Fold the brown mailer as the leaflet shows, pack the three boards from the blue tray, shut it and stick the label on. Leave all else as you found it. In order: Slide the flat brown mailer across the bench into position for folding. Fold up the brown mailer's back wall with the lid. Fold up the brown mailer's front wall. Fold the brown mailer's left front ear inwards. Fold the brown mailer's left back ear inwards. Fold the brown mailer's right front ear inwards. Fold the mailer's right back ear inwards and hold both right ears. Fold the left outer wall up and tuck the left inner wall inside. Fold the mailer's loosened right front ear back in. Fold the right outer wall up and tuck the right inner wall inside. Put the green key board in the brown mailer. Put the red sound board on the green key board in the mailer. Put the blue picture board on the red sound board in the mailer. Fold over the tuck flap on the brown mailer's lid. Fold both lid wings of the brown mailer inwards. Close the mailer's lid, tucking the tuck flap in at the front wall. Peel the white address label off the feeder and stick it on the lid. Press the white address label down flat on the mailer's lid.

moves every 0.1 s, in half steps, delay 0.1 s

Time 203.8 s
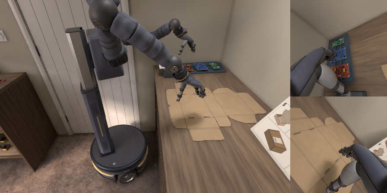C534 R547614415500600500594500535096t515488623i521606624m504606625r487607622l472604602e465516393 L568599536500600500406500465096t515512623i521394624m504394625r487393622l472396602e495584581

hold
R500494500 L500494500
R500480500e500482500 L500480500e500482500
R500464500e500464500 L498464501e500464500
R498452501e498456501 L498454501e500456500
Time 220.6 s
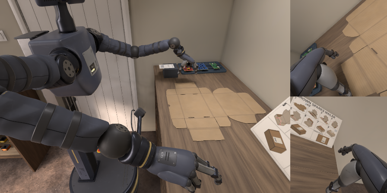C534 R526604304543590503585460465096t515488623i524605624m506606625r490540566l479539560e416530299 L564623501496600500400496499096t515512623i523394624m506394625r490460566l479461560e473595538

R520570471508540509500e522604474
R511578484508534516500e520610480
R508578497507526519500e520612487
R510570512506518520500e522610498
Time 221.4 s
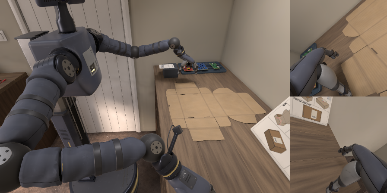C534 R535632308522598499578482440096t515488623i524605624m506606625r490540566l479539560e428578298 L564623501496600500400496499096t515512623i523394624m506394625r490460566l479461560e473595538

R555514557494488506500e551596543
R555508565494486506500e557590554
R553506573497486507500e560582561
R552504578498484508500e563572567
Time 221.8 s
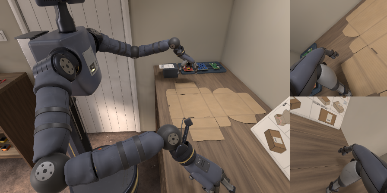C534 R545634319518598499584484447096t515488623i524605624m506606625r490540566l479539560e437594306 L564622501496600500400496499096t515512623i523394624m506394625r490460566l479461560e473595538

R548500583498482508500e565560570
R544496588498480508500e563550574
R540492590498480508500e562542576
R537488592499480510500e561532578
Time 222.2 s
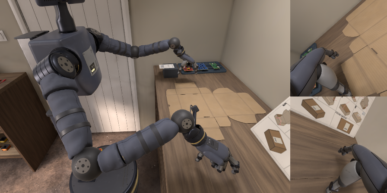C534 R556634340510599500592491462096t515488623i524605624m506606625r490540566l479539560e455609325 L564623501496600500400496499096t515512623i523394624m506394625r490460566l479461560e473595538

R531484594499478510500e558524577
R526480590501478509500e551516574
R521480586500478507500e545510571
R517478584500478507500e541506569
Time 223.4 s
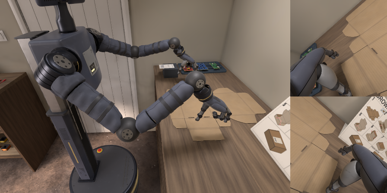C534 R565623383496600500600504500096t515488623i524605624m506606625r490540566l479539560e476612359 L564623501496600500400496499096t515512623i523394624m506394625r490460566l479461560e473594538

hold
hold
R500502500 L500504500
R508522497 L508522497
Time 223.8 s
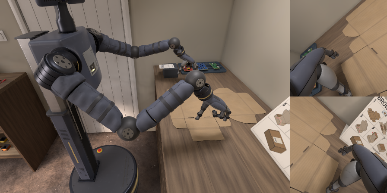C534 R565623384496600500600504501096t515488623i524605624m506606625r490540566l479539560e477612361 L564623501496600500400496499096t515512623i523394624m506394625r490460566l479461560e473595538

R514544496 L516544495
R518554495 L520554494
R520554494 L521554496
R517550497 L518550495
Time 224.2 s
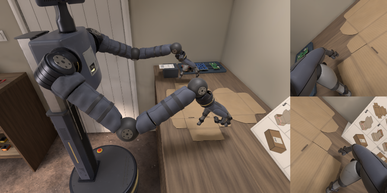C534 R568632383495600500600505501096t515488623i524605624m506606625r490540566l479539560e476613361 L567632500495600499400495499096t515512623i523394624m506394625r490460566l479461560e473597535

R512544497 L512544497
R508534497 L506534498
R503524498 L503526501
R500520500 L502520499
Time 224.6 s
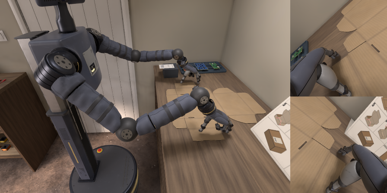C534 R571641383496600500600504501096t515488623i524605624m506606625r490540566l479539560e475615362 L570642499496600500400496499096t515512623i523394624m506394625r490460566l479461560e474600531

R497518499e494502490 L497516499
R487510499e490506485 L488510500
R476504499e483514487 L476506499
R468504499 L466504495501500502500
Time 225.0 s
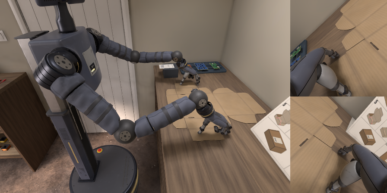C534 R569643383496600500600504501096t515488623i524605624m506608625r490540566l479539560e473615360 L568643499497600500400497499096t515512623i523394624m506391625r490460566l479461560e473601531

R465502494 L461502494
R460502490m500497501 L452502492499498503500m501503501
R452502488501498502500 L444504490m501504501
R447502486 L438504487i501501500
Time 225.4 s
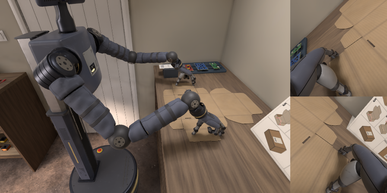C534 R560644381497600500600503502096t515488623i524606624m506608625r490540566l479539560e466621356 L558643497497600500400497498096t515512623i523394624m507392625r490460566l479461560e465604537

R444502486499498503500m500497500 L432504486499498503500m500504501
R441502485499498503500i499499500 L429504485499496503500m500504501
R439502486501496502500 L428504487i500501501m500504501
R439502486m500498501 L428504487500498504500
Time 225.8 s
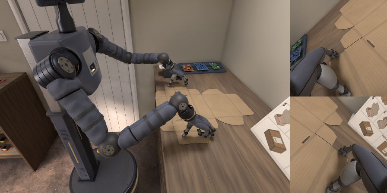C534 R547644378497600500600503504096t515488623i524606624m506606625r490540566l479539560e456625350 L543643495497600500400497496096t515512623i524394624m507392625r490460566l479461560e456606543

R442502487499498503500 L430504487500498504500m500505501
R447502486i500499501 L435504487e471498521
R452502488500498504500 L440504488499498503500m499504501e474496519
R458502489i501500500 L449504490
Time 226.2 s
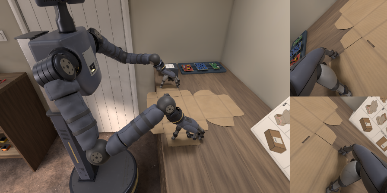C534 R537643376497600500600503505096t515488623i523606624m506607625r490540566l479539560e448628347 L531643492497600500400497495096t515512623i524395624m507394625r490460566l479461560e451607546

R466498491501498502500 L460498492500498504500
R488468496m500497500 L486470497i500499500
R505436504498496501500 L514438500494496506500
R502430522493482493500m500501500 L538432507478488514500m500498499
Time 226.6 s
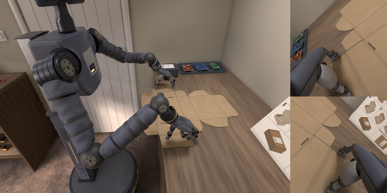C534 R532639374497600500600503506096t515488623i524606624m506604626r490540566l479539560e444628344 L525639491496600499400496493096t515512623i524394624m506397626r490460566l479461560e448606549

R486444545487466482500m500502500 L547446511462480522500
R469470560480454475500 L547462511450474526500m501497499
R459490566477446472500 L544476513447472529500
R454502567479444471500 L544482513445470530500m500499500
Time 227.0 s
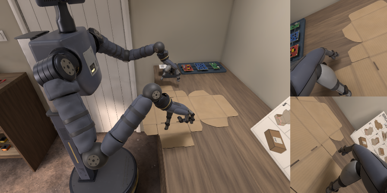C534 R527629386516598487591490539096t515488623i524606624m506606626r490540566l479539560e445626340 L536628492480591463406471481096t515512623i524395625m506394625r490460566l479461560e457604545

R454504567479444471500 L542486511445470530500
R456504565478444469500 L543486508447470529500
R456502565478444469500 L541486509447470529500
R455504564479444471500 L540488510445470530500
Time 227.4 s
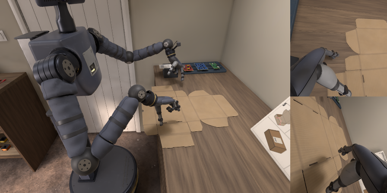C534 R519629400544588484563482575096t515488623i524606624m506606626r490540566l479539560e438625334 L545623492475562425421443479096t515512623i524395625m506393625r490460566l479461560e462605540

R457504563479442471500 L540488510445470530500
R457506563479442471500 L539492506447470529500
R457508563479444471500 L539496502449472528500
R455518564480448472500 L536512494457476522500
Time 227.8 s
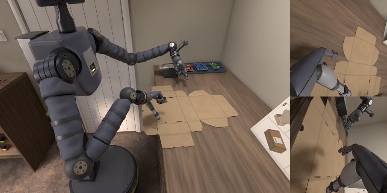C534 R511629413565575493527486595096t515488623i524606624m506606626r490540566l479539560e436623330 L553620493483526405438422490096t515512623i524395625m506393625r490460566l479461560e466606535

R456534561482454476500 L532528487470482516500
R460552549488470484500 L522540482485490510500
R467562535496488493500 L514540481495496503500
R478554521 L506526487
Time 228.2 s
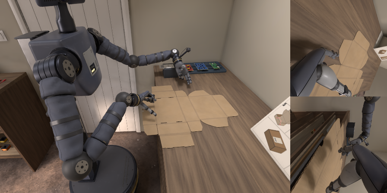C534 R502638425577564504498496600096t515488623i524606624m506606626r490540566l479539560e435622329 L559626490492505400447415500096t515512623i524395625m506393625r490460566l479461560e469608528

R489538509
R497528502
R499524498
R501518497498500501500
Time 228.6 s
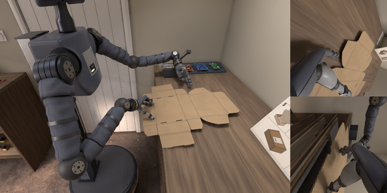C534 R500646427577564505498495600096t514488623i523606624m506606626r490540566l479539560e430625331 L560628489492506400447415499096t515512623i524395625m506393625r490460566l479461560e470609527

Rt502500500
hold
Rt503500500
hold
